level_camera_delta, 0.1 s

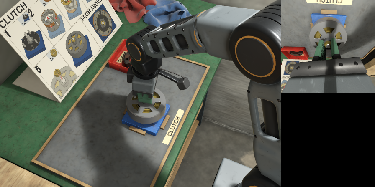R 2 709 564, 0 100 1, -22 0 -98, 18. Base. Camera 822, -1 78 63, 100 2 0

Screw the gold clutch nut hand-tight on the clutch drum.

R500500500500540500482 B500500500
